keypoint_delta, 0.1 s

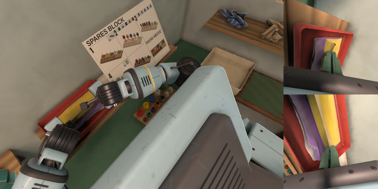R -237 572 364, -52 74 43, -57 -67 47, 2. L -357 571 212, -52 74 43, -57 -67 47, 2. Base. Camera 969, -5 84 54, 100 6 0

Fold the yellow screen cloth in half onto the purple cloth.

R509509493499499501504505496 L508508493499499500505505496 B500500500
